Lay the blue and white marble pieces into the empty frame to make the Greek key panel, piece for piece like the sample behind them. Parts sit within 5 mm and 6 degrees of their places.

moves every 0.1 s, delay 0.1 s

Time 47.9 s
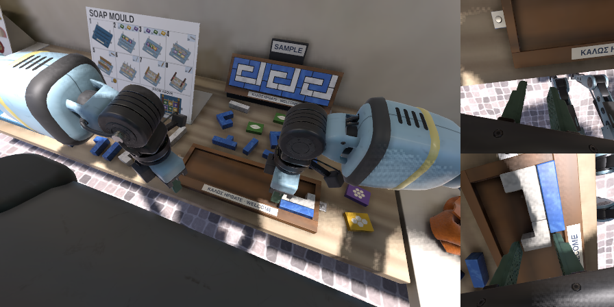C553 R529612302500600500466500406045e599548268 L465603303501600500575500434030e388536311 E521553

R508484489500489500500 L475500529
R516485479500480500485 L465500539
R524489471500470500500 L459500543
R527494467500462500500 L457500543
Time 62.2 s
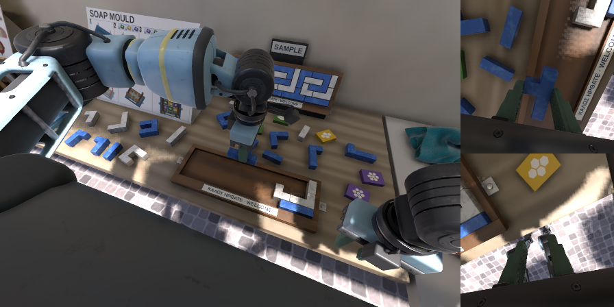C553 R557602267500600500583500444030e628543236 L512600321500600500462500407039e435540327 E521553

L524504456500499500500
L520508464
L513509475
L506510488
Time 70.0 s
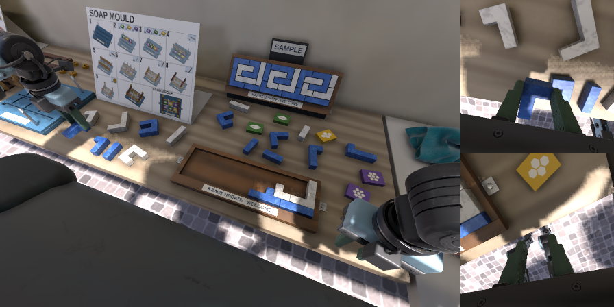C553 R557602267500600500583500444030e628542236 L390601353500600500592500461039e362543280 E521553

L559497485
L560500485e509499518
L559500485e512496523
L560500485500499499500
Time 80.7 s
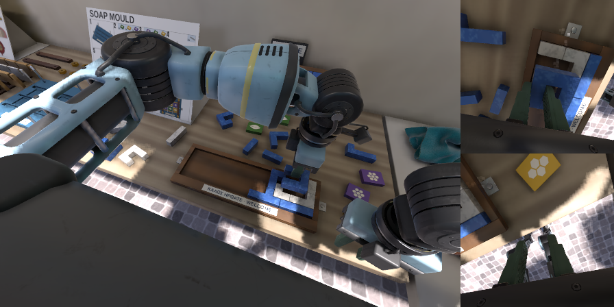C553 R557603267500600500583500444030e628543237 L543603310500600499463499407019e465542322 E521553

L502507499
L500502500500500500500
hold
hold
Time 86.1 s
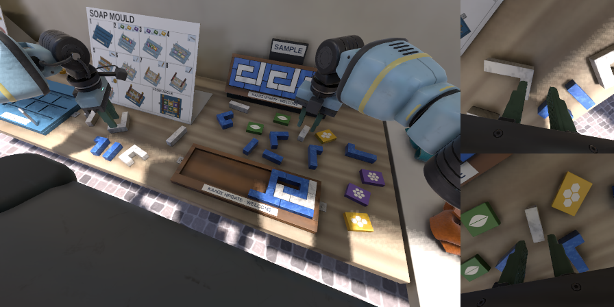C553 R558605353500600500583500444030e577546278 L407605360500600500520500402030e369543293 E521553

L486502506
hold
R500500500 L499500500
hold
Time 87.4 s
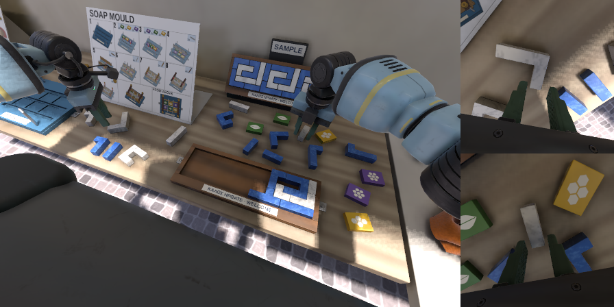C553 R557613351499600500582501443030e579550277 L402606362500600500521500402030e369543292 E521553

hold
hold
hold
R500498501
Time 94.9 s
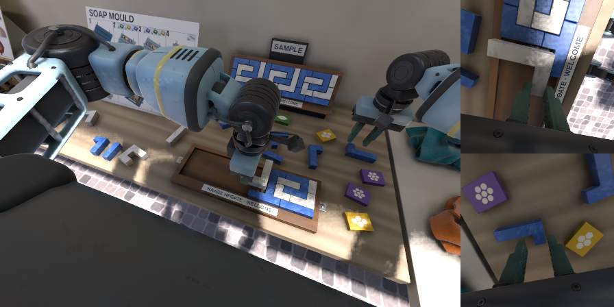C553 R593606339500600500408500539030e606545263 L511604308500600500464500407019e436541327 E521553

hold
hold
L500499499
L499500498
L499502498
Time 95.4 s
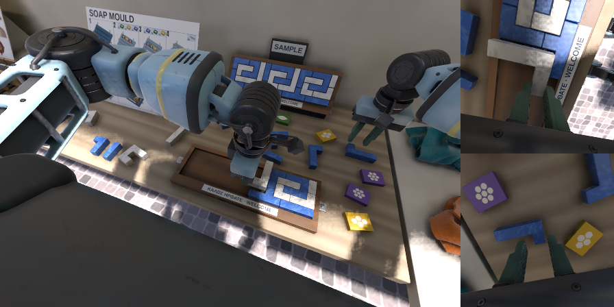C553 R593606339500600500408500539030e606545263 L511605307500600500464500407019e436542327 E521553

L499504499
L500505500
L500505500
L501505499
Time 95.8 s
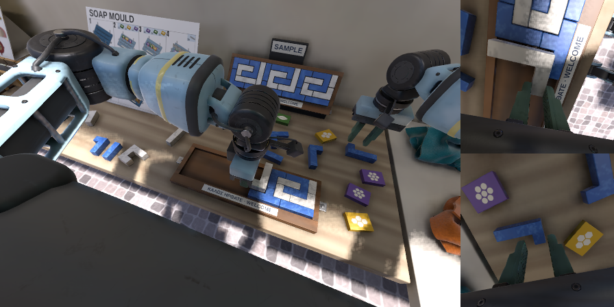C553 R593606339500600500408500539030e606545263 L510607307500600500464500407019e436543327 E521553

L501505499
L500505499
L500506500
L500506500
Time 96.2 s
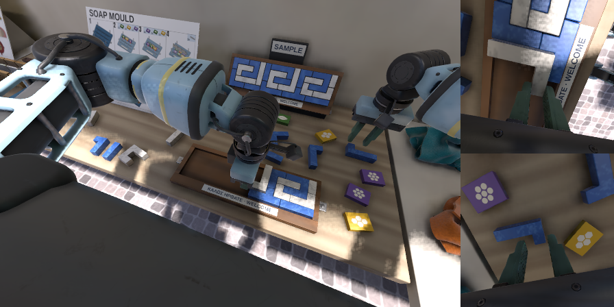C553 R593606339500600500408500539030e606545263 L511609307500600500464500407019e436544327 E521553

L500505500
L500505500
hold
hold
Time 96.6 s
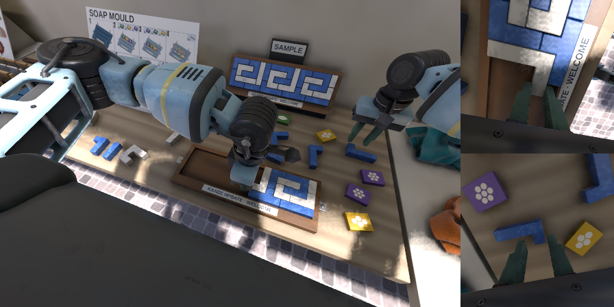C553 R593606339500600500408500539030e606545263 L511611307500600500464500407019e437545327 E521553

R501504503
R501509506
R501514506500499500500
R501516505
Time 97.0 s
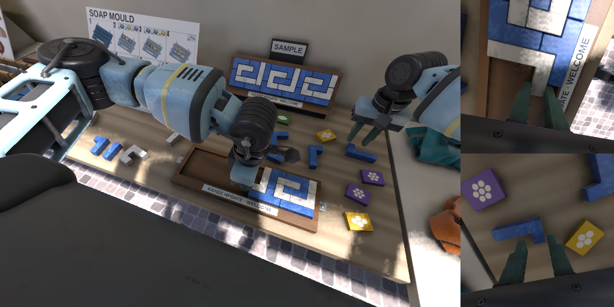C553 R593608340500600500408500539030e605546264 L511611307500600500464500407019e437545327 E521553

R501514503
R500511501501500500479 L500502500500500500510
R500507500 L500502500500500500507
hold
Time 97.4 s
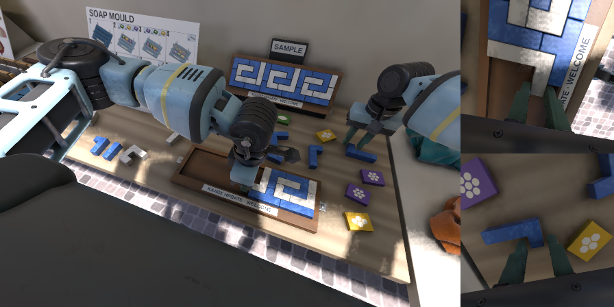C553 R593613342500600500408500538030e603550265 L511611307500600500464500407021e437546327 E521553

L500499500
R500499500 L500498500
R500492500e501492500 L500492500
R499483500 L498486501500499500500
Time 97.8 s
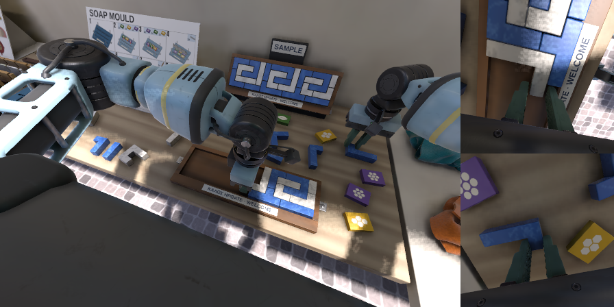C553 R593614342500600500408499538018e603550265 L511612307500600500464500407026e437546327 E521553

R495474499 L488484504500496500500
R488472496 L475486509500492500524
R473476492 L460490515500487500500
R458484488 L450494519500483500500e444494491
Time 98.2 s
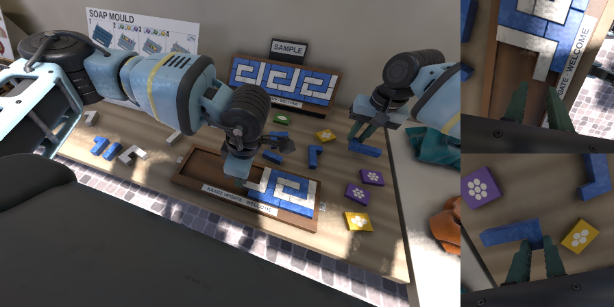C553 R591605341500600501408499538018e604545265 L505606309500600500469500405034e430542327 E521553

R448492485499499499500 L446498520499480500500e441496486
R443495483e493494505 L444499521500477500500e441499480
R442498482e490495507 L444500521500475500500e444500476
R443499483500499501500e487498508 L445501520500474500500e448500473
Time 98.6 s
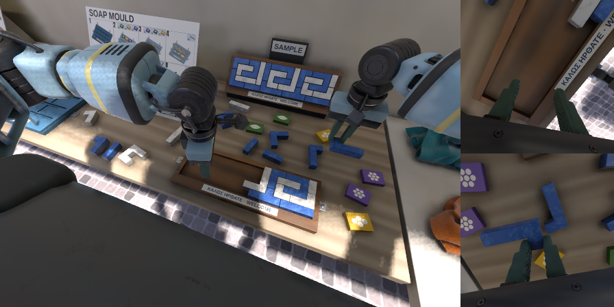C553 R570600335501600500407501538018e604542265 L483604317500600500499500400050e405541321 E521553

R442501482e483501511 L445501520500473500500
R442500483e479499513 L446500520500472500500
R442501483500499500500 L445501521499471501500
R442500483 L445500521500472501500
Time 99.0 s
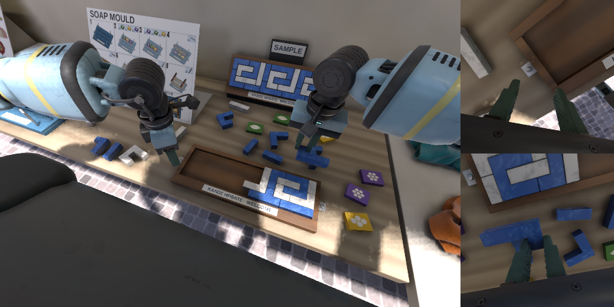C553 R545601327500600500407500537018e597542270 L459605327501600500538500408050e384542308 E521553

R443499483 L445500521500472500500
R442500482499499500500 L445500520500472500500
R442501483e462499514 L445500520500474501500
R443502483e461498512 L445501521500475501500
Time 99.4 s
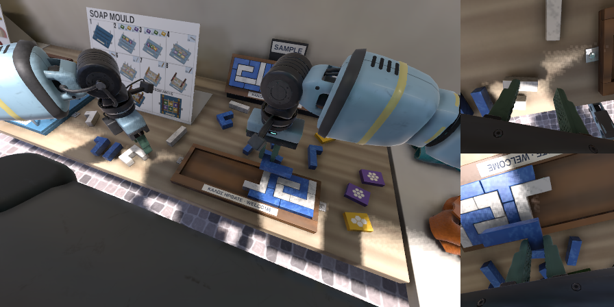C553 R520601320500600500407500536018e584542276 L436605336501600500573499432050e370543294 E521553

R451505486 L446501520500478500500
R461508488 L447502520500480500500
R477511493 L453504517500484500500
R490510497500499501500 L461504515500488501500
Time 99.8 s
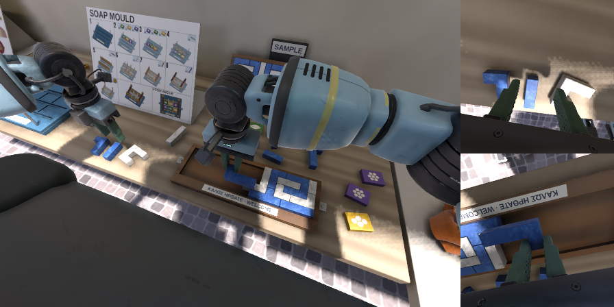C553 R499603313501600500407501535018e568543280 L412605345501600499592499461050e364543284 E521553

R498507499 L474503510500493501500
L484502506501496501500
L492501503
R500499500
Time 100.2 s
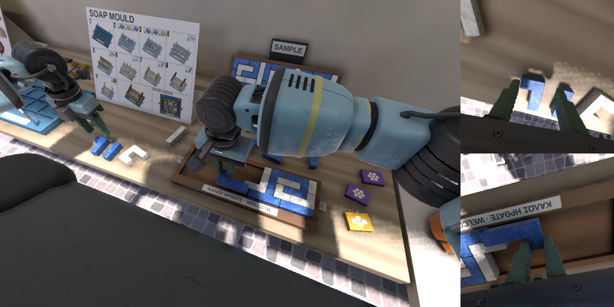C553 R496606312500600500406500535018e566545280 L399606350500600500596500473050e362543282 E521553

L500500500500500500500
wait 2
R501500501
R503501501
R503503501
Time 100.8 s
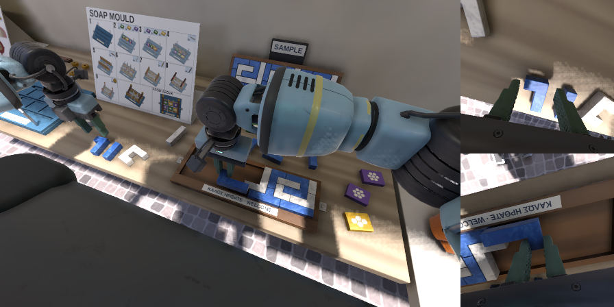C553 R496606312500600500406500535018e567545281 L399607350500600500596500473050e362543282 E521553

R501504500
R500505500
R500505500
R501505501
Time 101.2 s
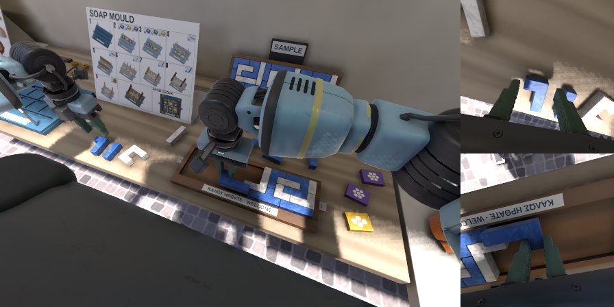C553 R497608313500600500406500535018e567546280 L399607350500600500596500473050e362543282 E521553

R501505501
R501506501
R500506500
R500506500
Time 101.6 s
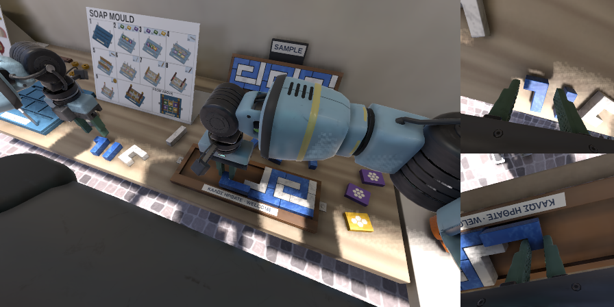C553 R497610313500600500406500535018e567547280 L399606350500600500596500473050e362543282 E521553

R500505500
R500503500
hold
hold
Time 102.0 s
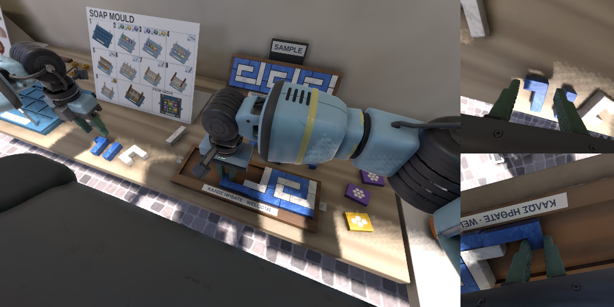C553 R497612313500600500406500535018e567549280 L399606350500600500596500473050e362543282 E521553

L500504499
L500509497
L499512497
L499514497500501500500
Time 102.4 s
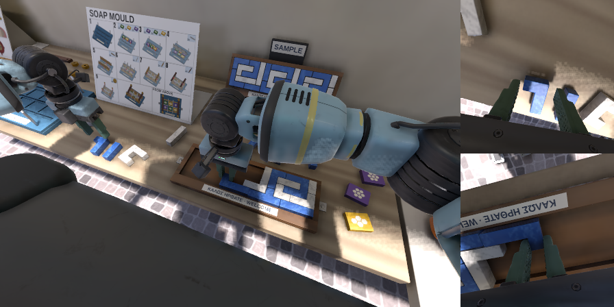C553 R497612313500600500406500535018e567549280 L399609349500600500596500473050e362543281 E521553

L499513499
R500500500500500499510 L500510499500500500479
R500500500500500499507 L500505500
hold
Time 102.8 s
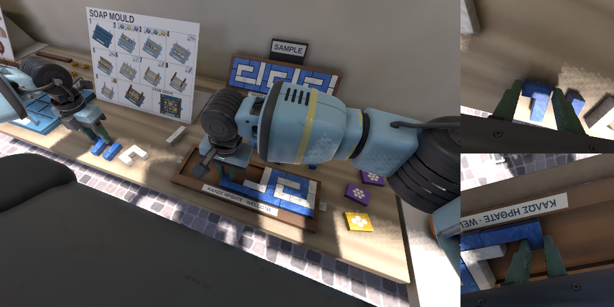C553 R497612313500600500406500535025e567549280 L398614349500600500596500473039e362544281 E521553

hold
R500499500 L500499500
R500493500500499501500 L500491500
R502486501500496501500 L501481500
R511483503500487500500e509487499 L506475499500496500500
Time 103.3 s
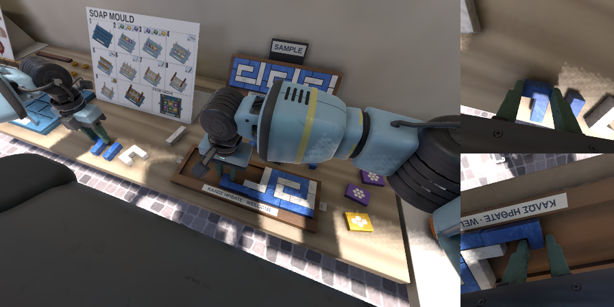C553 R497611313500600500406500534025e567548280 L398612349500600500596500473039e362544281 E521553

R520485506500478500505e515487498 L514474498500492500500
R528489510500468500500 L531478495500485500500
R531494511500461500500 L546485492499478500500
R531497510500459499500 L555492491499472500500e512496524
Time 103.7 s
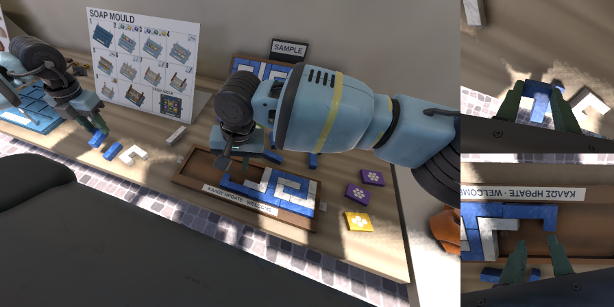C553 R505605316500600500400500503030e573544279 L405602348500600500599500485039e363543282 E521553

R529498509500458499500 L560497490500467499500e517495528
R526499509500459500500 L560499490500463499500
R525500509499459500500 L560500489499462500500
R524500509500459499500e513497495 L560499489500462500500
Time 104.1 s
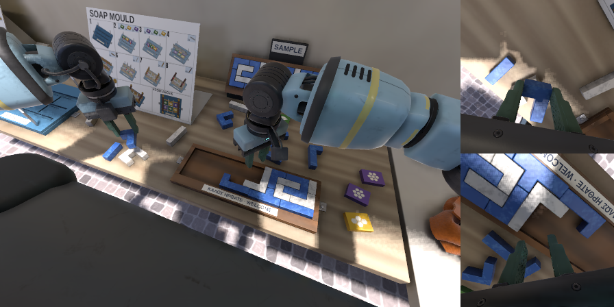C553 R517604320500600500417500445030e582543277 L430600343500600500595500532039e370541294 E521553

R524500508500458500500e513496495 L562500489500461499500
R524499508500459500500 L561502490500464499500
R523500508500458499500 L559504490500468499500
R523500508500458499500 L550509491500474499500e537501526
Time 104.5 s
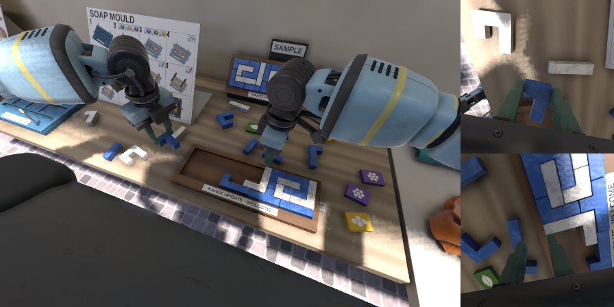C553 R528604324500600500464500407030e588543275 L456601338500600500564500577039e385541309 E521553

R524500508499458500500 L539514493499481500500e531502520
R524500508499458500500 L522516497500488500500
R524500508500458500500 L509515498500494500500
R525500509500458500500e511498494 L502509499500498499500
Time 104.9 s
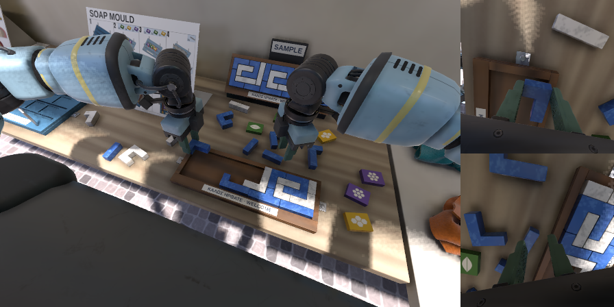C553 R538604327500600500526500403030e592543272 L473606335499600500538500592039e398542318 E521553

R527501509500458500500e510497495 L500503500
R529501510500459500500e510499494
R530502510500460500500e509501495
R529503510500465499500
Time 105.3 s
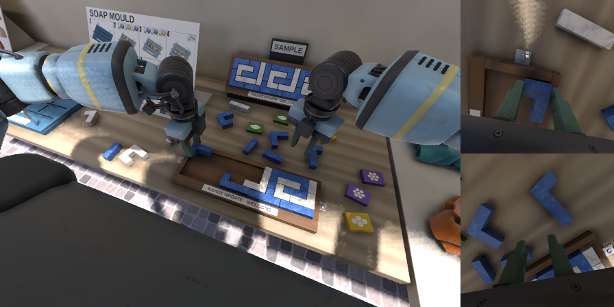C553 R550604331500600500577500437030e597543270 L474608335500600500537500593039e399543318 E521553

R526503509500472499500
R519502507500481500500
R512502504500488500500
R506501502
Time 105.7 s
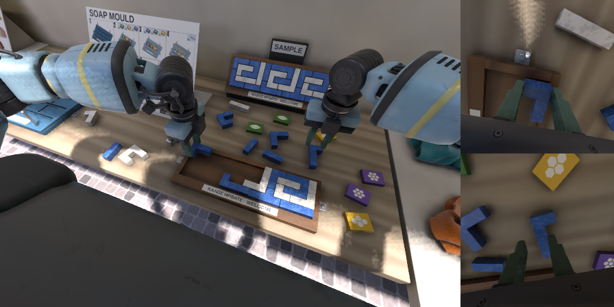C553 R561605335500600500597499474030e599544268 L474608335500600500537500593039e399543318 E521553

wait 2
L500500500
L501501499500499500500
L501502498
L501503499
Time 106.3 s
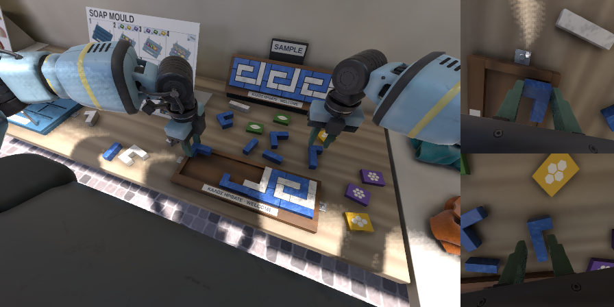C553 R562605336501600500598499478030e600544268 L474608334500600500536500593039e399543318 E521553

L500504500
L500505500
L500506500
L500506500
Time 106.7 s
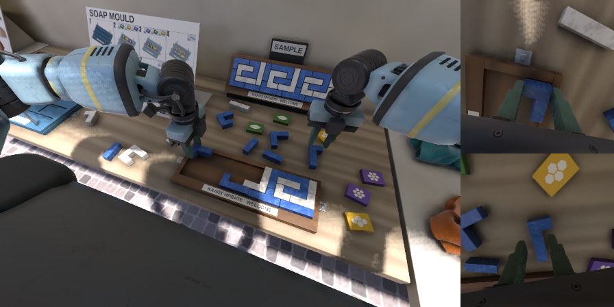C553 R562605335501600500598499478030e600544268 L474610334500600500536500593039e399544318 E521553

L500505500
hold
hold
R500502500
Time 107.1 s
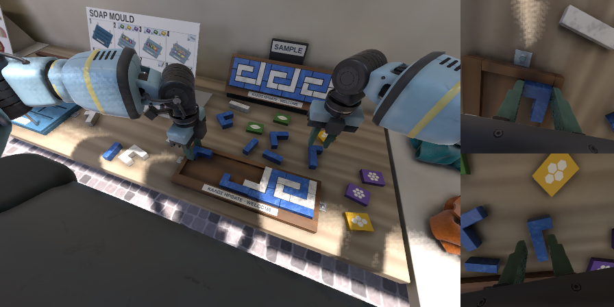C553 R562605336501600500598499478030e600544268 L474612334500600500536500593039e399545318 E521553

R499506498
R498510495500499501500
R498514495
R499516496
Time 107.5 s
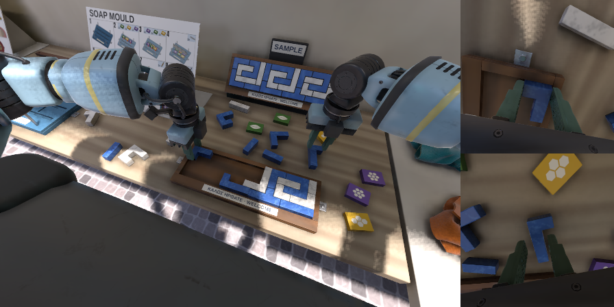C553 R561608334500600500598500479030e600545268 L474612334500600500536500593039e399545318 E521553

R499515498
R499512499500500500479 L500502500500499500510
R500507500 L500502500500499500507
hold
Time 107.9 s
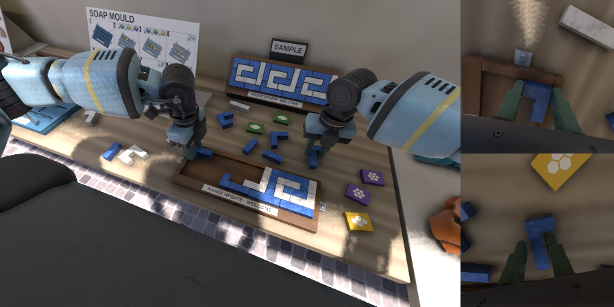C553 R561614333500600500598500479028e601549267 L474612334500600500535500594046e399545318 E521553

hold
R500499500 L500498500
R500493500 L500492500500501500500
R499484500e500489501 L498486501500503500500
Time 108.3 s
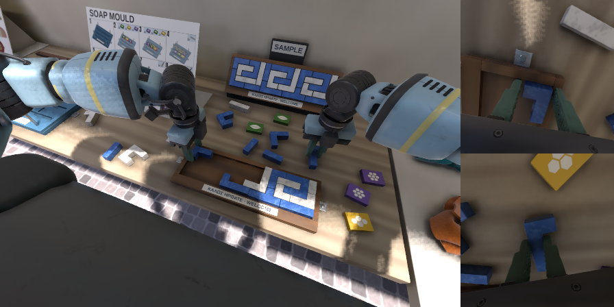C553 R561614333500600500598500479019e601549267 L474612334500600500535500594046e399545318 E521553

R496476500500505500500e500484500 L488483505500507500500
R491473498500512500500 L475485510500514500484
R481478495500521500500 L462490516500523500500
R471483493500529500500 L452494521500531500500
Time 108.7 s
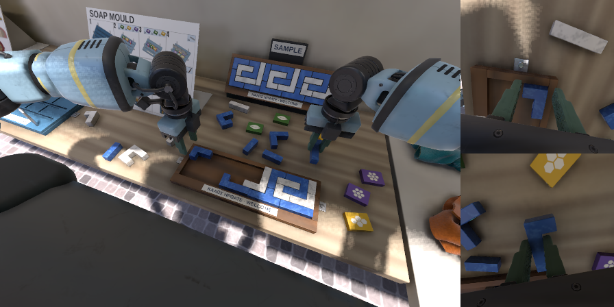C553 R559606333500600500596500471018e601544267 L469606337500600500546500589039e394543316 E521553

R466490491500534500500 L448498523500536500500
R465494491500537500500e487494508 L450500522500539500500e474497478
R467497491500538500500e486495508 L453500520500541501500
R468498492500539500500e485498508 L456499519501541501500
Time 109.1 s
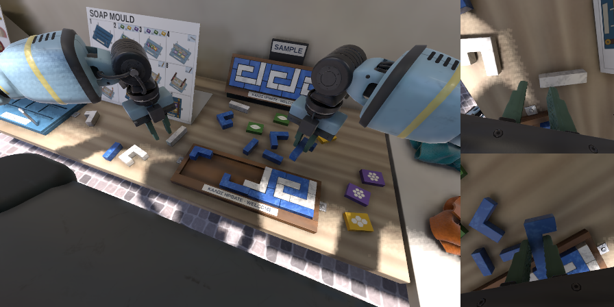C553 R546601329500600500571500430018e596542270 L448604346501600499583500555030e382542306 E521553

R468500492500539501500e485499508 L457500519501541500500
R466501492500539501500 L457500519500541500500
R465501491500538500500 L458500519500541501500
R465502491499537500500 L459500518501541501500
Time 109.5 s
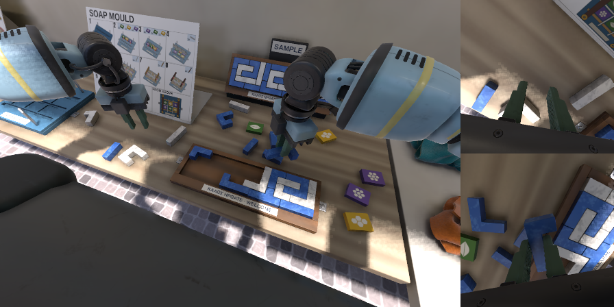C553 R532600326500600500521501402018e590541274 L429604355501600499600499498030e375542299 E521553

R468504492500531500500 L458501518501541500500
R471506493500525500500e482501506 L457500518500541500500
R479509494500517500500e486501504 L456500519500540501500
R490510497500509500500 L456500520501539501500
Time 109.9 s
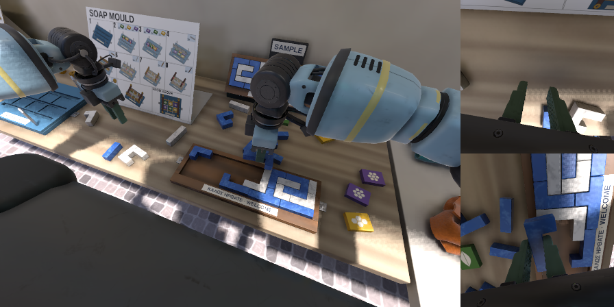C553 R517602322500600500474500403018e581542277 L411604363500600500581499441030e372543296 E521553

R497509499500504501500 L454501520501539500500
L452502521500538500500
R500500500 L453502521500534501500
R499499500500500500500 L459503518500526501500
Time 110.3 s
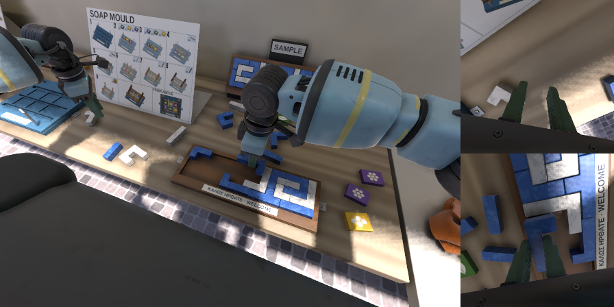C553 R515606321499600500466500406018e579544278 L391605372501600500536499407030e372543297 E521553

L467504514500519501500
L478503510501512500500
L489502506501507500500
L495501502
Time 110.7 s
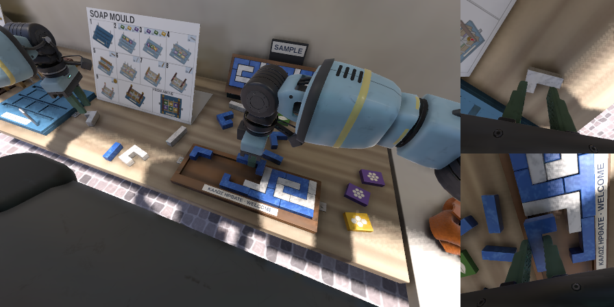C553 R515606321499600500466500406018e579544278 L376606378501600500507500400030e376544301 E521553

hold
hold
hold
R500501500
R499502500
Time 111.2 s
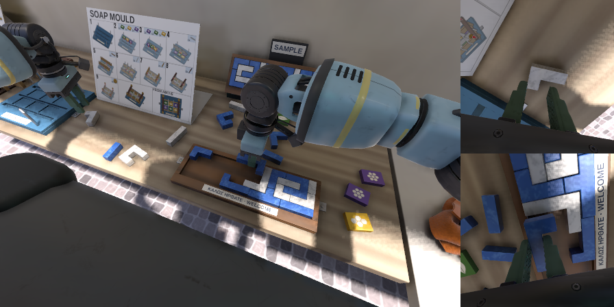C553 R515606321499600500466500406018e579544278 L375607379501600500504500400030e377544302 E521553

R499504499
R500505499
R500505500
R500505500
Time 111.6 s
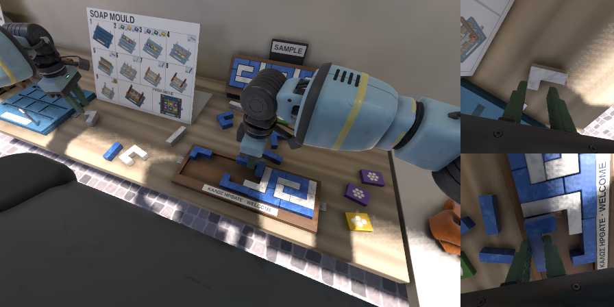C553 R514608321499600500466500406018e579545278 L375607379500600500504500400030e377544302 E521553

R501505500
R501506500
R501506500
R500505500
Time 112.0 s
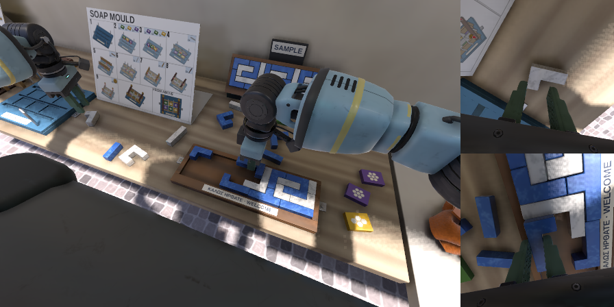C553 R514610321499600500466500406018e579546278 L375607379500600500504500400030e377544302 E521553

R500505500
R500506500
R500504500
hold
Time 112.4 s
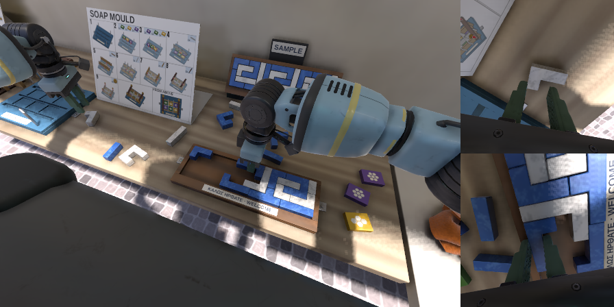C553 R515613321499600500466500406019e579548278 L375607379500600500504500400030e377544302 E521553

hold
R500501500500500499510
R500501500500500499507
hold
hold
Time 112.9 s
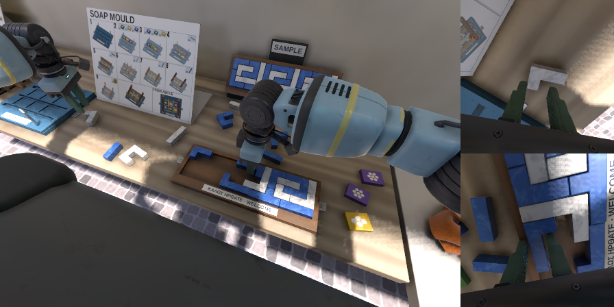C553 R515613321500600500466500406026e578548278 L375607379500600500504500400030e377544302 E521553

R500496500
R500489500
R505486504500503500500
R513488512500507500500
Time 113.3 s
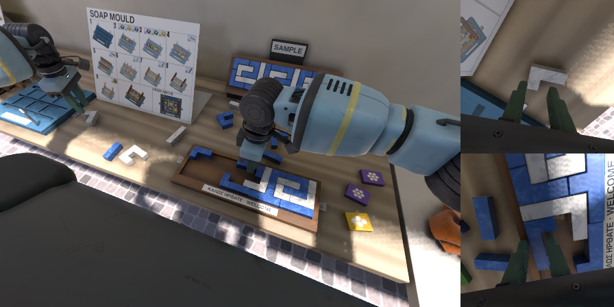C553 R514611321500600500466500406025e578547278 L375607379500600500504500400030e377544302 E521553

R521491520500510500505
R525494525500512500500e504495499
R523497523500511500500e501496500
R516499516500507500500
